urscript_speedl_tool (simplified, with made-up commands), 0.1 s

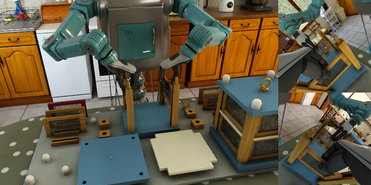R -58 408 778, -2 100 1, 99 2 14, 5, tips 15 36 125, 22 55 126, 4 56 125. L 107 405 805, -2 100 0, 100 2 9, 4, tips 15 -36 125, 22 -56 126, 4 -54 126. Base. Camera 591, -1 48 88, 100 3 0

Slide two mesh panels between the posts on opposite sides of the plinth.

right: speedl(in_tool([0.004, 0.006, 0.170, 0.00, 0.00, 0.00]), a=5)
right: rq_move(255)
right: set_thumb([0.000, 0.000, 0.000])
right: set_index([0.000, 0.000, 0.000])
right: set_middle([0.000, 0.000, 0.000])
left: speedl(in_tool([-0.001, -0.003, 0.165, 0.00, 0.00, 0.00]), a=5)
left: rq_move(255)
left: set_thumb([0.000, 0.000, 0.000])
left: set_index([0.000, 0.000, 0.000])
left: set_middle([0.000, 0.000, 0.000])
set_base([0.000, 0.000, 0.00])
